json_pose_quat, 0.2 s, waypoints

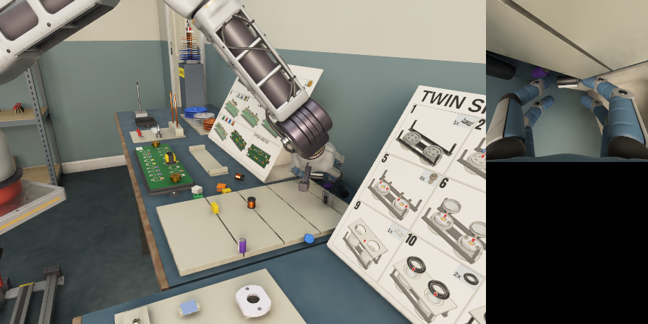R 706 -615 27, 76 -5 -65, 6 100 -1, 45, tips 18 -31 147, 18 31 146, -18 30 147, -18 -30 147. Base. Camera -45 -692 339, 87 32 -37, 35 -94 0
{"arm": {"position": [0.706, -0.615, 0.027], "rotation": [0.421, 0.027, 0.907, -0.017], "gripper": 0.045, "thumb": [0.018, -0.031, 0.147], "index": [0.018, 0.031, 0.146], "middle": [-0.018, 0.030, 0.147], "ring": [-0.018, -0.030, 0.147]}, "base": [0.000, 0.000, 0.000]}

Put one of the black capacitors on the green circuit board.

{"arm": {"position": [0.706, -0.615, 0.028], "gripper": 0.030, "thumb": [0.018, -0.022, 0.147], "index": [0.018, 0.022, 0.146], "middle": [-0.018, 0.023, 0.147], "ring": [-0.018, -0.022, 0.147]}}
